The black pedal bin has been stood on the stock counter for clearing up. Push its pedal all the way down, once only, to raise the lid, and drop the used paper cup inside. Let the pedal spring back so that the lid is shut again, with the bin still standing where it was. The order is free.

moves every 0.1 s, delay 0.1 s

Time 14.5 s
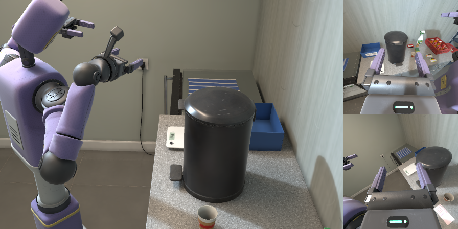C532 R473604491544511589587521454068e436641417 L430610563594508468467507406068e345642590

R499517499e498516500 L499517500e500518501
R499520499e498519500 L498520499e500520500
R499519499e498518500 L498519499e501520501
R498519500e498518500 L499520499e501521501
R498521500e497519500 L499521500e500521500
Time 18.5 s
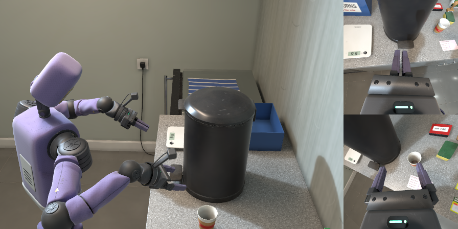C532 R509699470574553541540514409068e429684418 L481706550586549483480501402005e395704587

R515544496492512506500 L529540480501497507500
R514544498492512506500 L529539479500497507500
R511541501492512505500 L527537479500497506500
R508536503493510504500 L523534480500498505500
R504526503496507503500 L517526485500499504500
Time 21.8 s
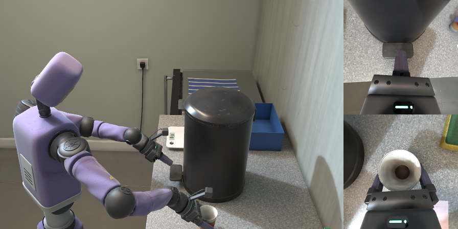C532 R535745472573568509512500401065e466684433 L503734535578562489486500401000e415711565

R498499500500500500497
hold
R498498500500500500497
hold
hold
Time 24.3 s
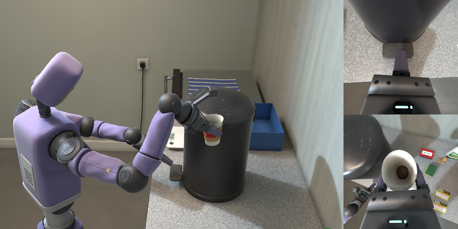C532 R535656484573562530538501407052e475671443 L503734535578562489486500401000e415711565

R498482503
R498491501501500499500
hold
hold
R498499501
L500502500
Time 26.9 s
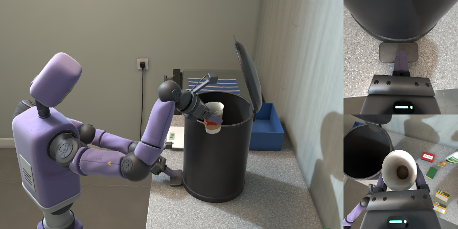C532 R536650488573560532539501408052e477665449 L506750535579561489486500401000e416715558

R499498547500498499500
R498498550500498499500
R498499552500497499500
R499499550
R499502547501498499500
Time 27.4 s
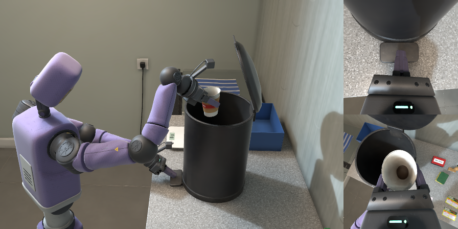C532 R536650514573560534543500410052e482660463 L506750535579561489486500401000e416715558

R498507541501498499500
R498518529
R499525516501499499500
R499524506
R498518501500499500516
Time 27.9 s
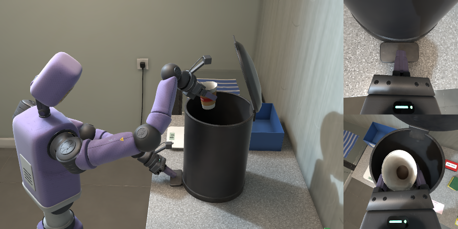C532 R536657533572559536545500411052e484661473 L506750535579561489486500401000e416715558

R498510500
hold
hold
hold
hold
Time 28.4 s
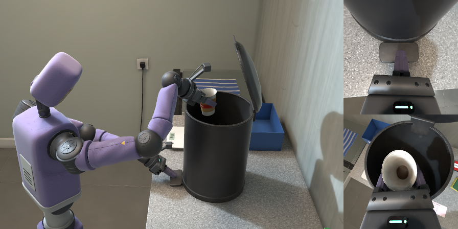C532 R536662533572559537545500411052e484664471 L506750535579561489486500401000e416715558

hold
hold
hold
hold
hold
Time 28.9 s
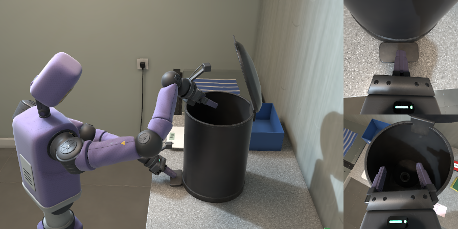C532 R536662533572559537545500411068e484664471 L506750535579561489486500401000e416715558

hold
hold
hold
R494495498
R488490495
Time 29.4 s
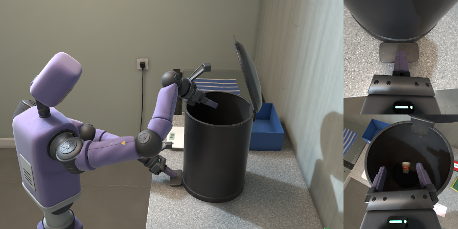C532 R536662533572559537545500411068e484664471 L506750535579561489486500401000e416715558

R479485490
R471483486
R464486483
R460490481 L498504500
R457495479e494497481 L498501500
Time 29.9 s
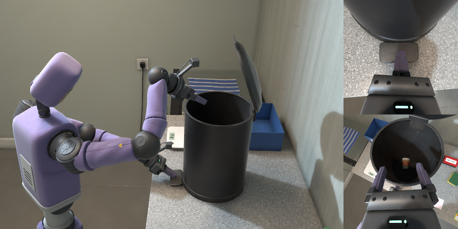C532 R524655527572558537546500411068e483662466 L506750535579561489486500401000e416715558

R457499479e494498481 L498497501
R459500481e495499485 L498492501
R463500483e495498489 L497488500
R471499487 L497488500
R480499492 L498489500
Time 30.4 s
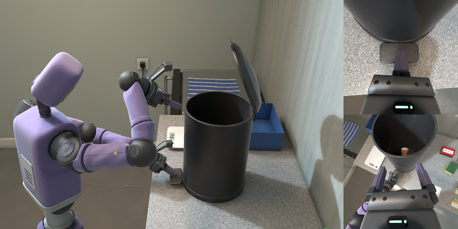C532 R503654516572558537545500411068e480661457 L506748535578562489486500401000e416714559

R489500496 L498489500
L498489500500500500510
L497488500500500500509
L493487500500500500539
L485484501
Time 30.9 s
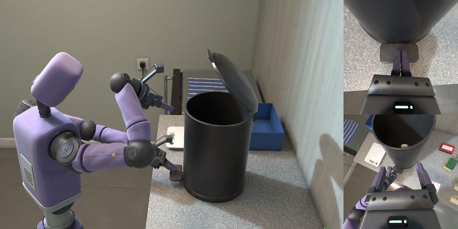C532 R498654514572559537545500411068e479660455 L506742535578562489486500401009e416713561

L476481502500500500540
L469481503500500500540
L467482503500500500534e484500520
L472487502
L481492501500500500500
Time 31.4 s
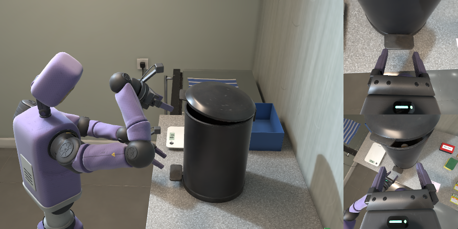C532 R498654514572559537546500411068e479660455 L494733536578562489486500401063e409714570

L490496500
hold
hold
L498499500
hold
hold
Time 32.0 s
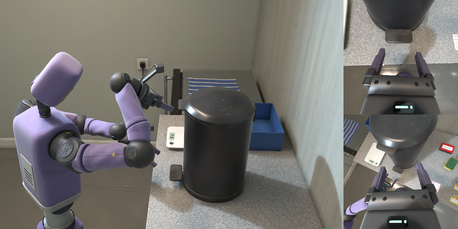C532 R498655514572559537545500411068e479660455 L489730537578562489486500401068e407714573

R497499500
R497499500
R497499501
hold
hold
hold
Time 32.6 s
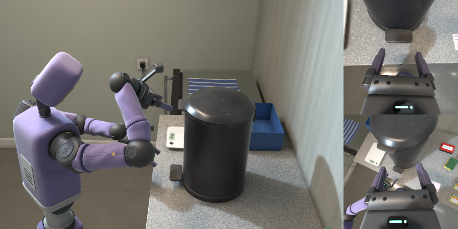C532 R498654514572559537545500411068e479660456 L489730537578562489486500401068e407714573

hold
hold
hold
hold
hold
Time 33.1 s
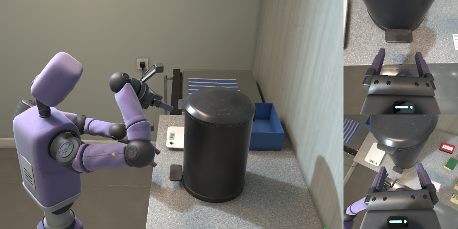C532 R498654514572559537545500411068e479660456 L489730537578562489486500401068e407714573

hold
hold
hold
hold
hold
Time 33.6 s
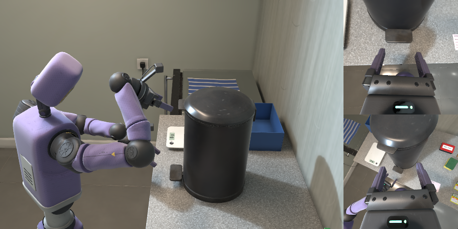C532 R498654514572559537545500411068e479660456 L489730537578562489486500401068e407714573

done
